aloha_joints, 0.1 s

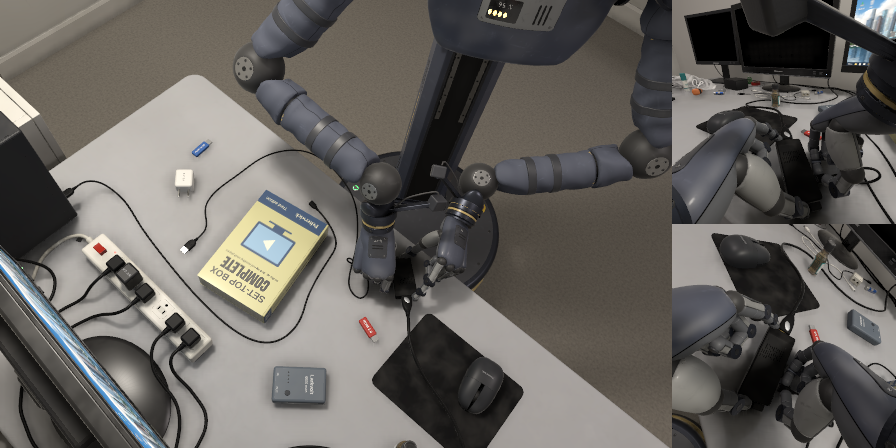R joints 17 38 -56 110 15 -65 60, 412 -127 4, -17 11 -98, 99 6 -16, 0, tips 14 37 107, 19 56 108, 7 45 63, -10 43 56, -22 42 51. L joints 20 20 -83 96 -47 -56 130, 420 -76 30, 39 -58 -72, -92 -23 -31, 60, tips 15 4 125, 14 -98 125, 7 -45 63, -10 -43 56, -22 -42 51. Torso joints 740. Base. Camera 880 -230 1028, -48 0 -88, -14 99 7
[0.343, 0.344, -1.441, 1.669, -0.828, -0.982, 2.275, 0.63, 0.015, 0.004, 0.125, 0.014, -0.098, 0.125, 0.007, -0.045, 0.063, -0.010, -0.043, 0.056, -0.022, -0.042, 0.051, 0.294, 0.671, -0.983, 1.912, 0.264, -1.138, 1.042, 0.00, 0.014, 0.037, 0.107, 0.019, 0.056, 0.108, 0.007, 0.045, 0.063, -0.010, 0.043, 0.056, -0.022, 0.042, 0.051, 0.740, 0.000, 0.000, 0.000]

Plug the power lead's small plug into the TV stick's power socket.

[0.342, 0.334, -1.443, 1.651, -0.849, -0.980, 2.286, 0.47, 0.015, -0.047, 0.119, 0.019, -0.048, 0.120, 0.007, -0.045, 0.063, -0.010, -0.043, 0.056, -0.022, -0.042, 0.051, 0.304, 0.651, -0.985, 1.902, 0.285, -1.166, 1.043, 0.00, 0.019, 0.054, 0.097, 0.022, 0.039, 0.096, 0.007, 0.044, 0.063, -0.010, 0.043, 0.056, -0.022, 0.042, 0.051, 0.740, 0.000, 0.000, 0.000]
